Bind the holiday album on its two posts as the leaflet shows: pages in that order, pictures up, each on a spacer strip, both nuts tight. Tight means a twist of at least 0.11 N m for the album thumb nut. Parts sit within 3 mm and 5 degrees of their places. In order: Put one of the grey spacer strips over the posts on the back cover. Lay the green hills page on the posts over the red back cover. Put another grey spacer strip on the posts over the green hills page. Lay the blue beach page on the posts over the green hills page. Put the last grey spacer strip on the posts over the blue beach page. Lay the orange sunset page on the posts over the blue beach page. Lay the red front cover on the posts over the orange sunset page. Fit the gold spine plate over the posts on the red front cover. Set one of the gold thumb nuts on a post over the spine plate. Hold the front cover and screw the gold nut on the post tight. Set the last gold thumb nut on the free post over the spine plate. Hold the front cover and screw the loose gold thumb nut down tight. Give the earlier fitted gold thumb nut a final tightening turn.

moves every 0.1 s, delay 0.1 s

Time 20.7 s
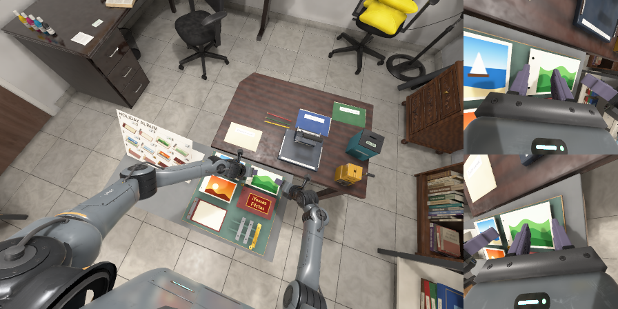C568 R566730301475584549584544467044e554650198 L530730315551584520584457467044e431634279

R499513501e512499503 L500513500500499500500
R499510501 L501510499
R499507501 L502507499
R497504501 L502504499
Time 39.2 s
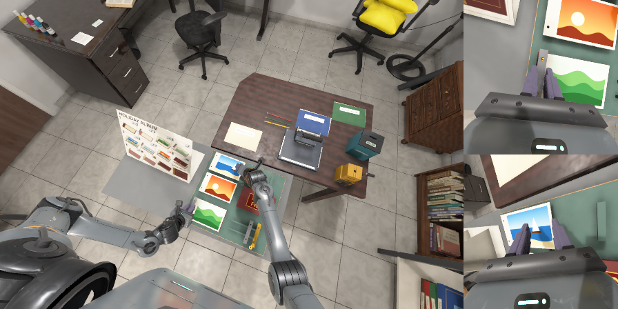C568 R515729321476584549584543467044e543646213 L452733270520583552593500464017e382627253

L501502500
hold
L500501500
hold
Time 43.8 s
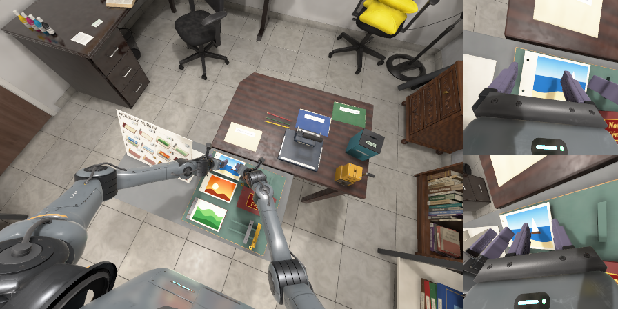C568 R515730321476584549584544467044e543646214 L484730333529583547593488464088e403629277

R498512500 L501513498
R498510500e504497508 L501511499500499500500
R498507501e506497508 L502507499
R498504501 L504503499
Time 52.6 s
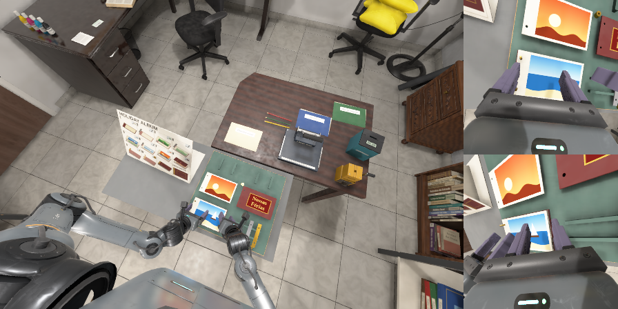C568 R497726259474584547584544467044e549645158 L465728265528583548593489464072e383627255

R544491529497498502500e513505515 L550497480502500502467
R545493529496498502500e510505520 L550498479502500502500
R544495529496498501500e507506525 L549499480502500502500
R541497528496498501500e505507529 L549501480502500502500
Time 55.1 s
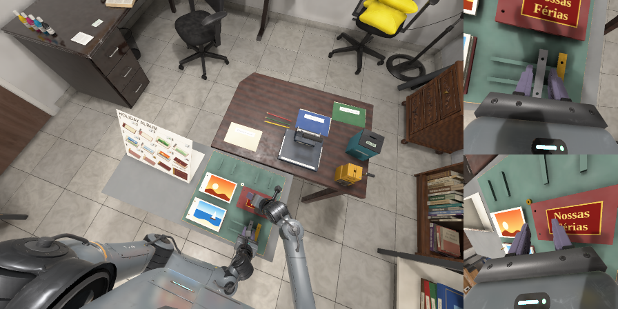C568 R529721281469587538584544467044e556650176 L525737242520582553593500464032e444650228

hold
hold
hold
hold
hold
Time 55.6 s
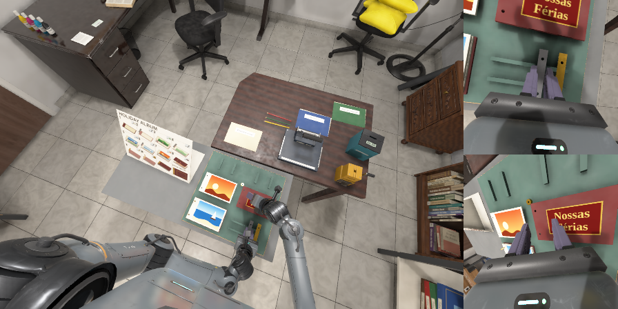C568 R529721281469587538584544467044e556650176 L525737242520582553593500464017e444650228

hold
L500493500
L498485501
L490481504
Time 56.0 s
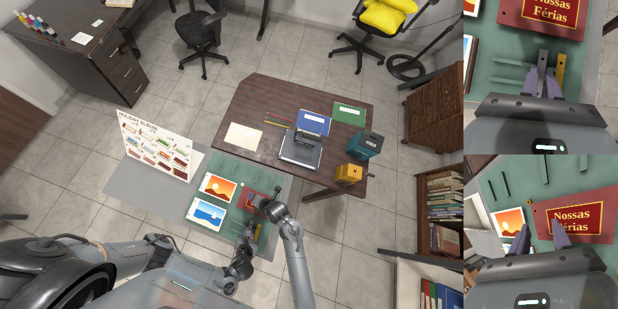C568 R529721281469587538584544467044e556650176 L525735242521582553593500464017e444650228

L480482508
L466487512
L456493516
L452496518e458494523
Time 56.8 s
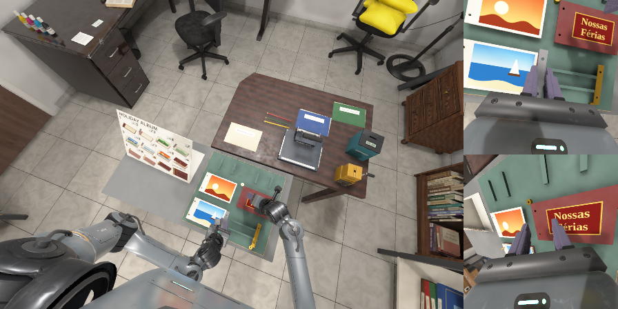C568 R529721281469587538584544467044e556650176 L492727253520582553593500464017e414647243

L453503517
L454504517
L456504516e468479515
L465503513
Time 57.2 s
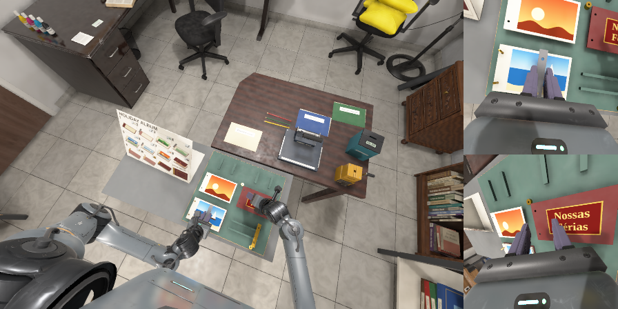C568 R529721281469587538584544467044e556650176 L471729261520582553593500464017e396638249

L476502509
L488501504
L496501501
hold
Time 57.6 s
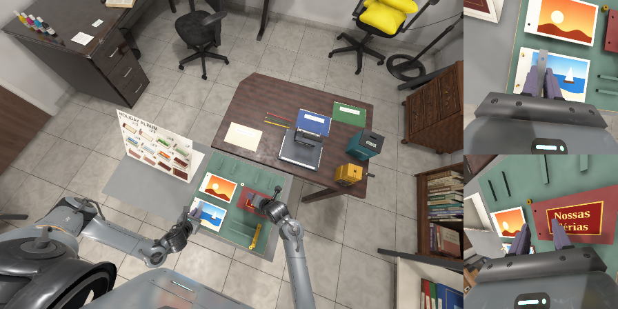C568 R529721281469587538584544467044e556650176 L462729264520582553593500464017e388632253

L500500500
hold
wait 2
L496501503
L491501506
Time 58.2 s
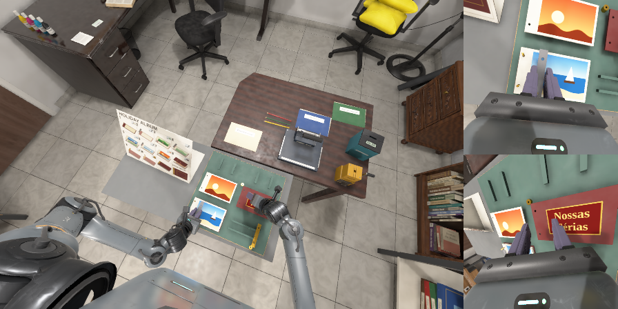C568 R529721281469587538584544467044e556650176 L461729264520582553593500464017e388632253

L485501509
L482501511
L484502511
L487502508
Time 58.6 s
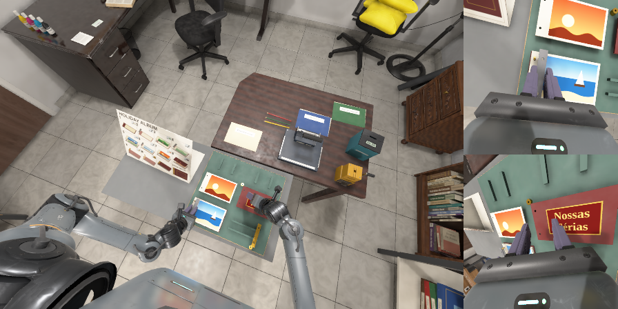C568 R529721281469587538584544467044e556650176 L455730268520582553593500464017e384628255

L493502504
L498503501
L500504501
L500505500
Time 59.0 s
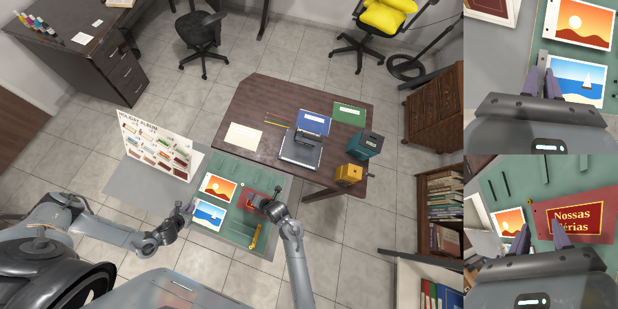C568 R529721281469587538584544467044e556650176 L452731270520582553593500464017e382627256

L500504500
L500503500
hold
hold
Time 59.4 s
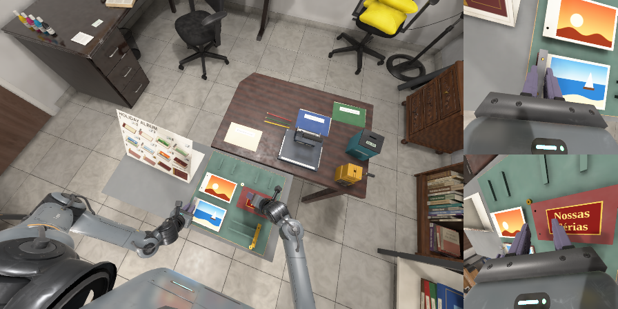C568 R529721281469587538584544467044e556650176 L452733270520582553593500464017e383627255

hold
L500501499
L500502499
L500502500
L500502500
hold
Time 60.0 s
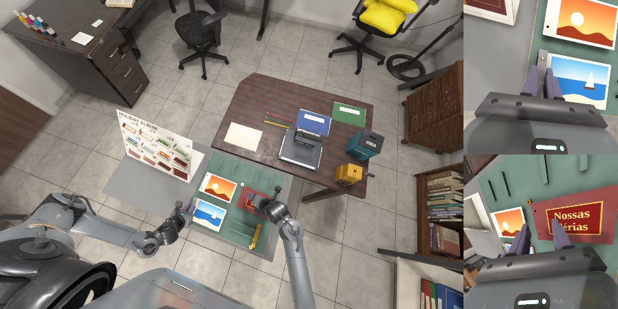C568 R529721281469587538584544467044e556650176 L452733269520582553593500464017e383628255

L500501500
hold
hold
L500501500
hold
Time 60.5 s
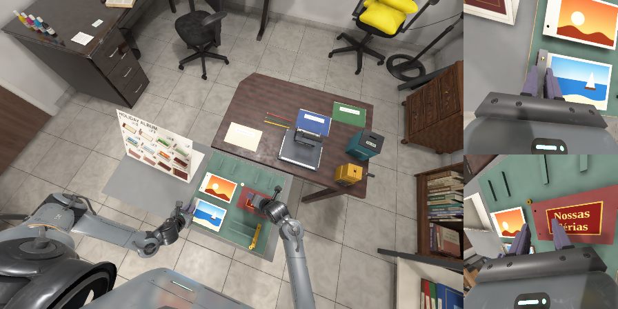C568 R529721281469587538584544467044e556650176 L452734270520582553593500464017e384628255

L500501500
L500502500
hold
hold
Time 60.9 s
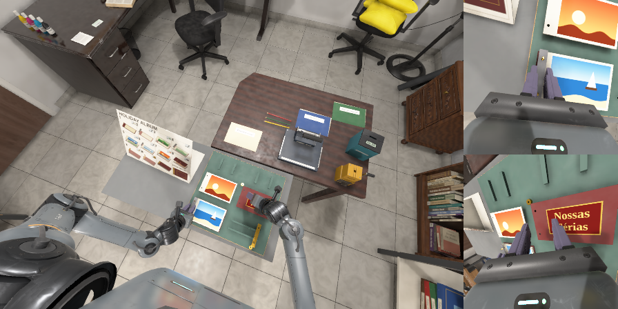C568 R529721281469587538584544467044e556650176 L452735270520582553593500464017e384628255

hold
L500501500
L500503500
L500503500
L500502500500500500513
hold
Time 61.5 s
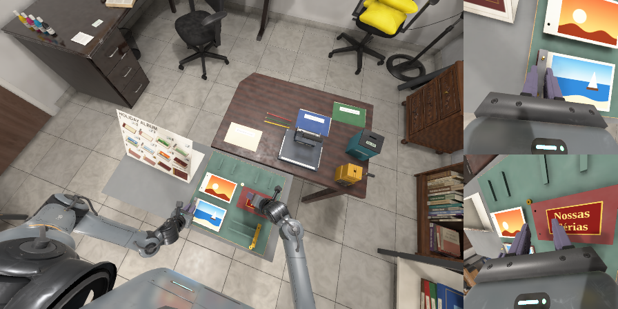C568 R529721281469587538584544467044e556650176 L452736270520582553593500464017e384629255

L500501500
hold
hold
hold
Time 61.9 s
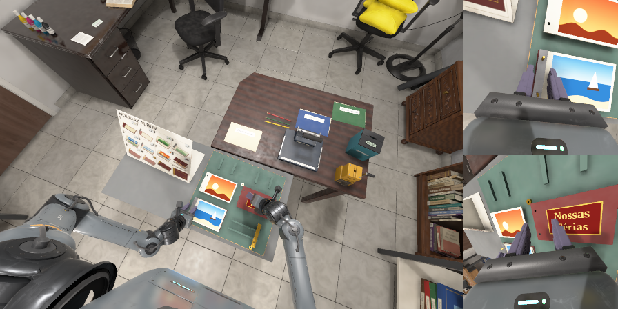C568 R529721281469587538584544467044e556650176 L452736270520582553593500464030e385629255

R493502503 L500494500
R483504507 L501488501500500500540
R471507512 L504484509499500499500
R463510515e486502517 L508483518497500498500
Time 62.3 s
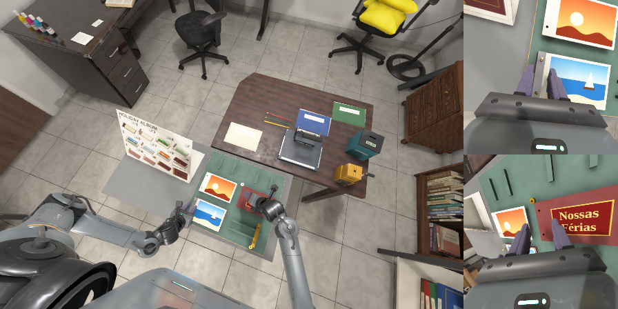C568 R523723283469587538584544467044e555650178 L452733270521582553593500464030e383628255

R461512517e484502520 L514487528495501498500
R462513515e486501521 L519492536493501497500
R472510511e489500518 L522496539492501496500
R481507508 L522499539492501496500
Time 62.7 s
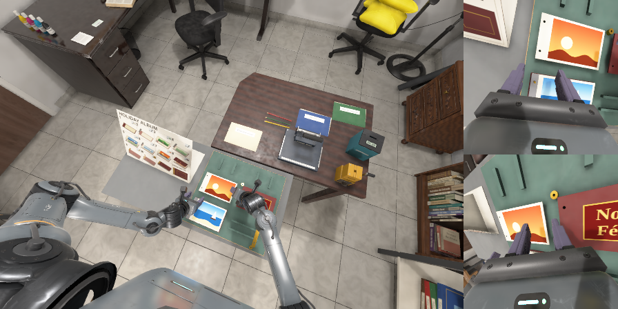C568 R507728290469587538584544467044e549650187 L459728284525585546593493464069e381621263

R491504503 L521503538492501496500
L521504535492501496500
L516504527493501497500
R500500499 L511503518
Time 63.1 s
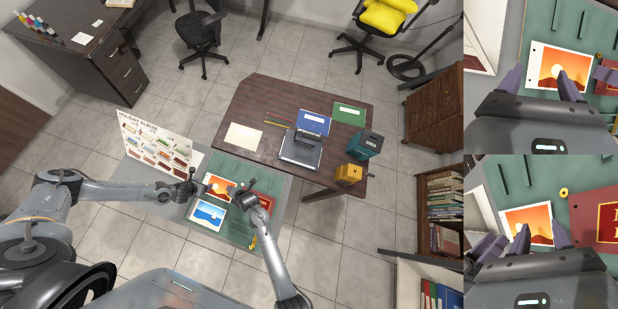C568 R503729291470587538584543467044e547650190 L468729300530588536592483464070e384620271

L505501509498500500500
hold
L500500500
hold
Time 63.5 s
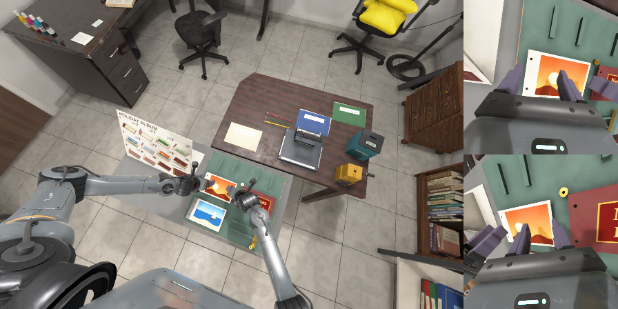C568 R503729291469587538584544467044e547650190 L470729304531589533592481465070e387620273

R500501500
R500504501 L500504499
R500507501 L501508499
R500510501 L501511499
R499512501500499500500 L501513499
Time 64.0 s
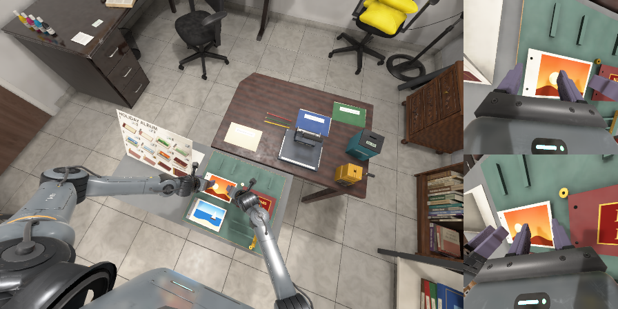C568 R503731291469587538584544467044e547650191 L470731303531589533592481465070e388621273

R498510501 L501511499
R498507501 L502507498
R498504501 L502503498
R497502501 L503501498
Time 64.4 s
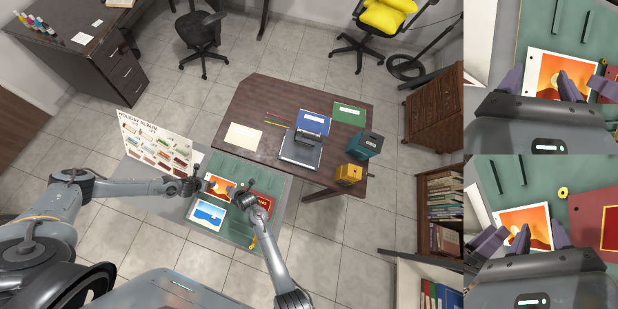C568 R502735292469587538584544468044e547650193 L471736303531589533592481465070e390624272

R497500501 L503500499
L502500499
R498499501 L502500499500500499500
hold
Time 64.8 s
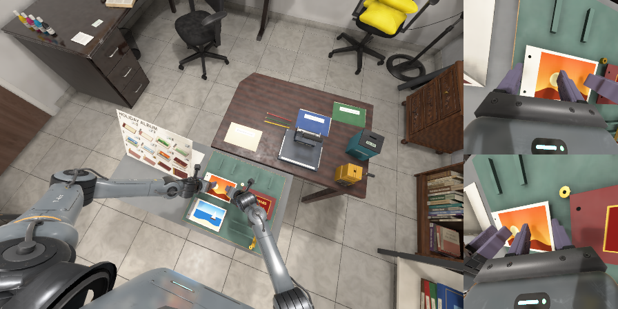C568 R502736292469587538584543468044e546650194 L472736303530589533592482465070e391624272

hold
R498496500 L502496499
R498491498 L502491497
R498485490e499501483 L502485489
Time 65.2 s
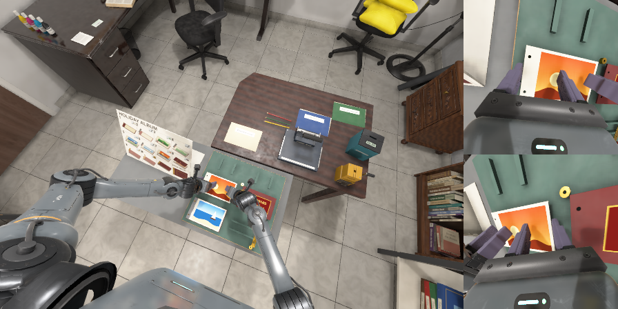C568 R502735292470588537584543468044e546650194 L472735302531589534592482465070e390624272

R497481480 L501481479
R496483468 L500484466
R496488460 L500488458e490497492
R496494454 L500493453
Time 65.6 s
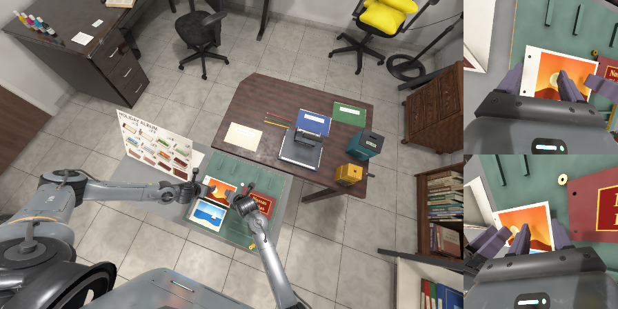C568 R501728284470588538584543468044e548650183 L471729294531589534592482465070e386621270

R495498453e507493458 L499498453
R495501455e505491462 L499502454
R495504459e507491467 L500504458
R497504468e506492475 L501504467
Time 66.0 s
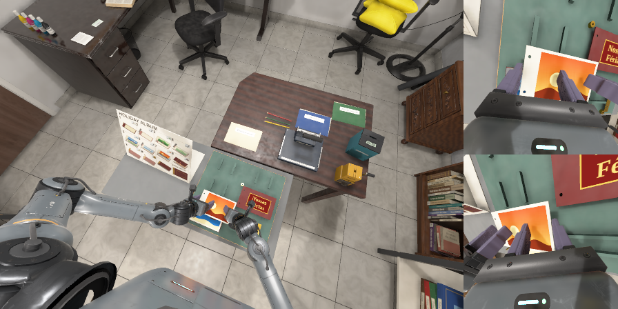C568 R501727263470588537584543468044e552647165 L470727274531589533592482465070e384623265

R497503477 L501503476
R497501488 L500501487
R497500495 L501500494
hold
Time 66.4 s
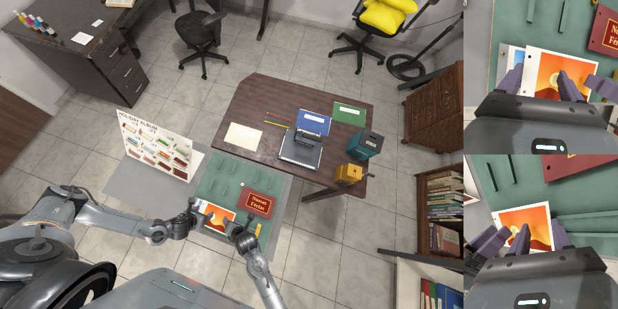C568 R500729253470588537584543468044e554645158 L470729263531589534592482465070e384626261

hold
hold
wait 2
R494500503 L498500501
R488500505 L492500504
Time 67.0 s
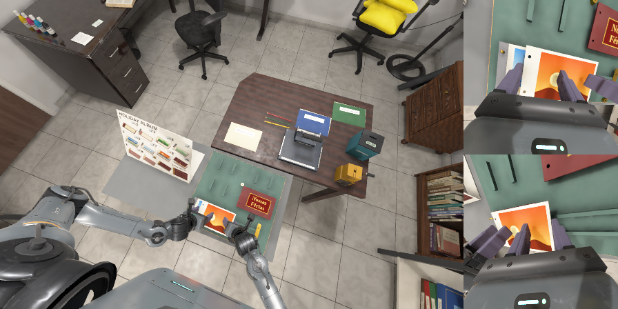C568 R500729252470588537584543468044e554645157 L470729263531589534592482465071e384626260

R480500508 L484500507
R476500510 L479500509
R477500510 L480501508
R480501508 L484501507
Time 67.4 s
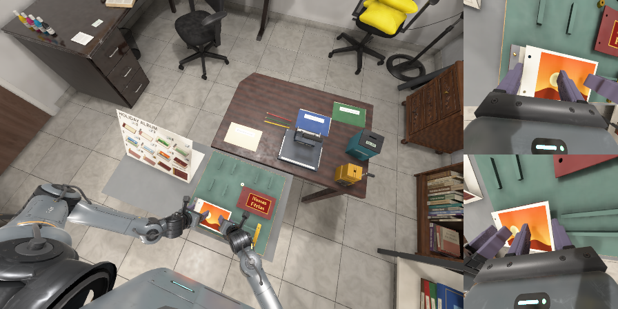C568 R493729255470588537584543468044e551646161 L463729266531589534592482465070e380622261

R488502505 L492502504
R494502502 L498503502
R498503501 L501504500
R498504501 L502504499
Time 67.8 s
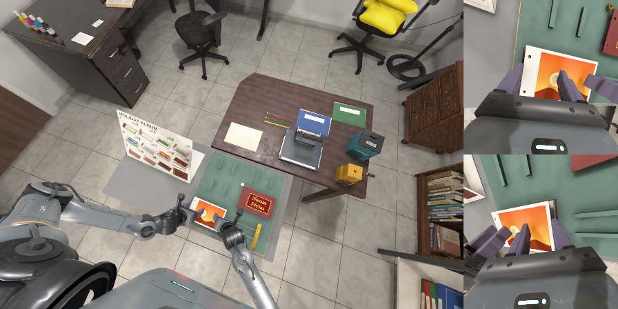C568 R488730257470588537584543468044e548647165 L458730268531589534592482465070e378620261

R498504501e495500500 L502504499
R498502501 L502503499
hold
R498500501
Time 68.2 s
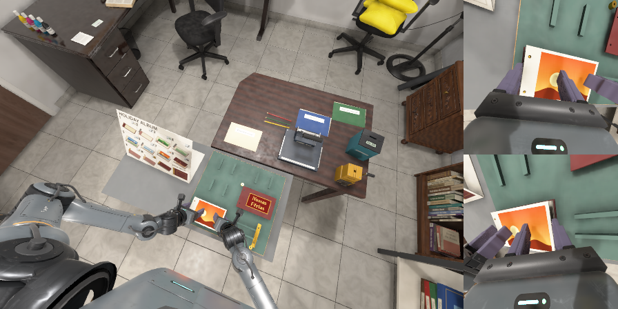C568 R488732257470588537584543468044e547647165 L458732268531589534592482465071e379620261

hold
hold
R498500500 L502501499
R498501500
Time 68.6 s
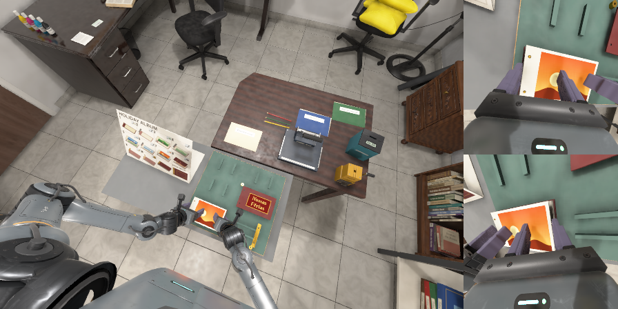C568 R488732257470588537584543468044e547647165 L458732268531589534592482465071e379621261

L502501499
R498501501 L502502500
hold
hold
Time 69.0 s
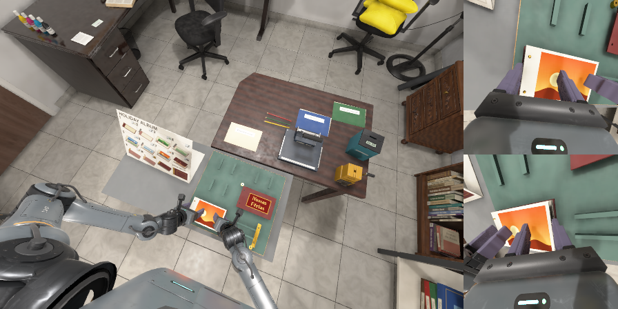C568 R488733257470588537584543468044e546647165 L458733268531589534592482465071e379621261

R498500501 L502500499
hold
R498500501 L502500499
hold
R498500500 L502500499
L502501499
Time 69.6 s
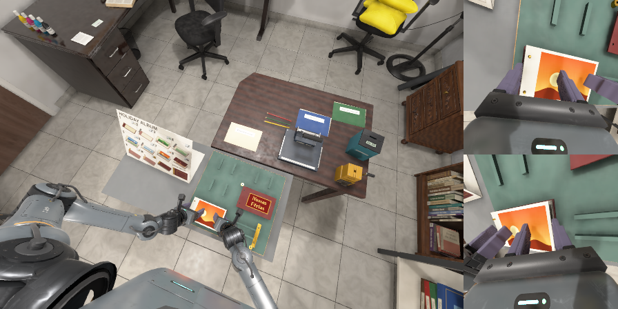C568 R488733257470588537584543468044e546647165 L458733268531589534592482465071e379621261

R499501501
R499501501 L502501500
hold
hold
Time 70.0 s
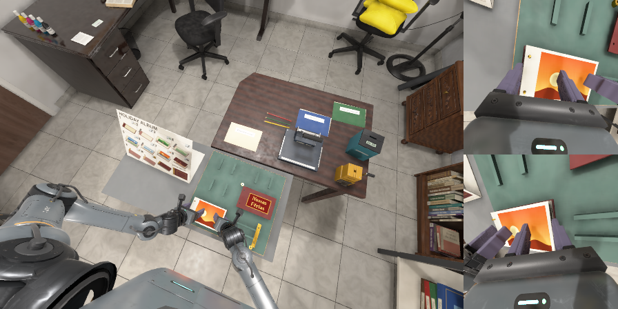C568 R488734257470588537584543468044e546647166 L458734268531589534592482465070e380621261

hold
R498501501
R499501500
R500501500 L500500500
R501501500 L499500500
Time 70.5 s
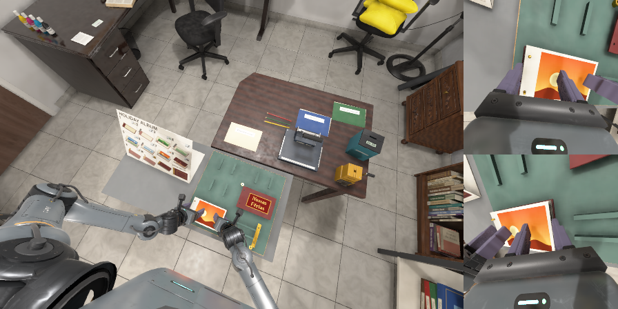C568 R488734257470588537584543468044e546647166 L458734268531589534592482465070e380621261

R503501499 L498500501
R504500498 L496500502
R503500499
R502500500 L498500501
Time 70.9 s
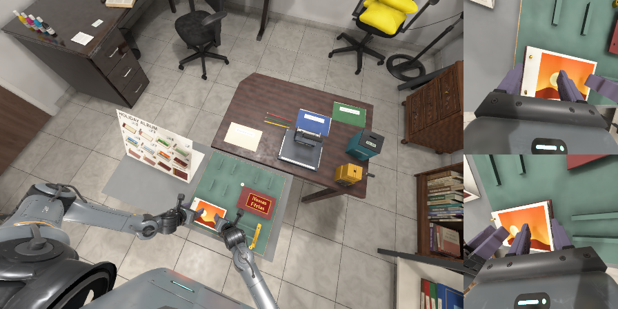C568 R489735257469587538584544468044e547647165 L457734268531589533592481465070e379621261

hold
hold
hold
R500493500 L500493500
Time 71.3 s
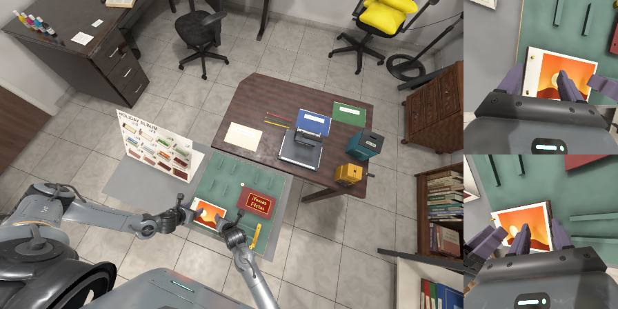C568 R490735257469587538584544468044e548647165 L457734268531589533592481465070e379621261

R502486500 L503487501499500500474
R510483502 L514485504498500499500
R522483504 L527486508497501498500
R537488507e513497492 L541489511495502497500
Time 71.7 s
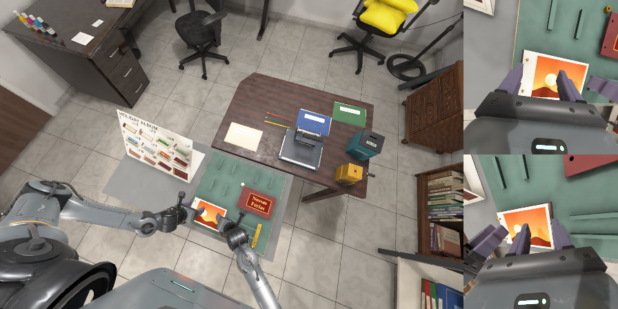C568 R493728257469587538584544468044e550647163 L461729269532589531591479465060e378619262

R546493510e514498494 L548494512494501496500
R549496511e516499498 L550496513494501496500
R550497510e517499501 L550497513494502496500
R550499510e517499504 L549500514493502496500
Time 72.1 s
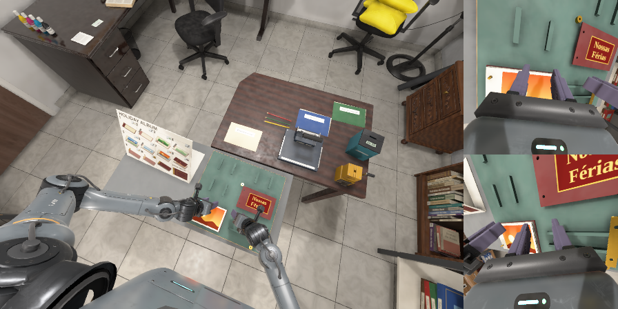C568 R513725261469587538584544468044e556646161 L482726275538589523589471465044e386623268

R549502511e517501507 L549504513493502496500
R549505510e518501510 L549506513494501496500
R549507510e519501513 L548507512494501496500
R549509510e519500515 L544506511494502496500
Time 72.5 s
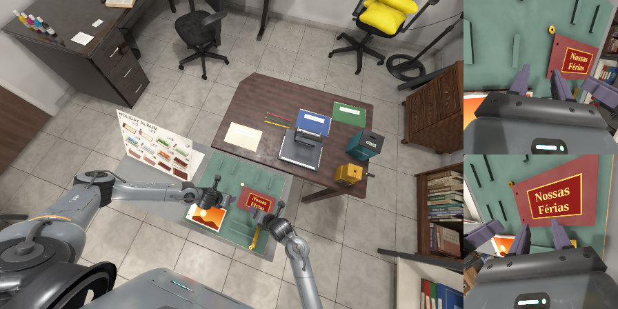C568 R535726266469587538584544468044e564646164 L504728281544589513586462466044e401630273

R547508510 L537505510495501497500
R537506508 L523503507497500498500
R525505505500501500500 L510502502
R511503502
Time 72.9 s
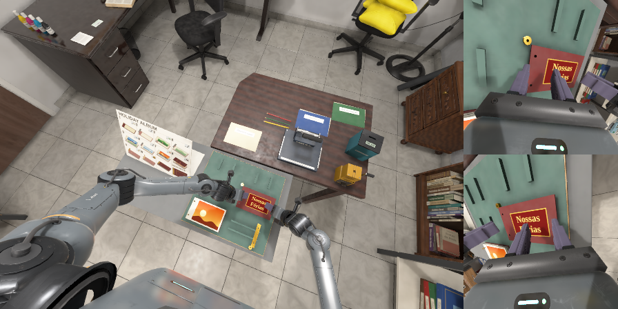C568 R554730271469587538584544468044e572646170 L518730285548587507584456468044e414634275

L500500500
R500500500
hold
R500501500 L500501500
R499504500 L500504500
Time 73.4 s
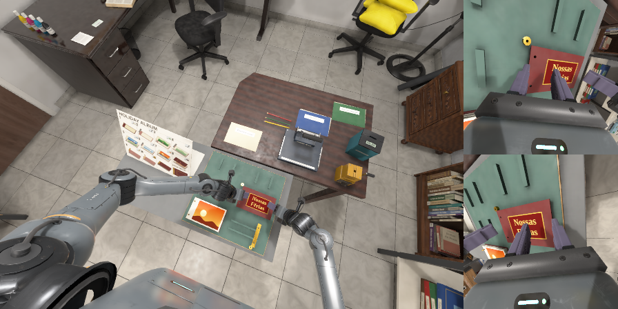C568 R555730271469587538584544467044e574646171 L518730285548587508584457468044e415635275

R499507501 L500507500
R499511502 L500511499
R500512502500499500500 L501513499
R500510501 L501511500
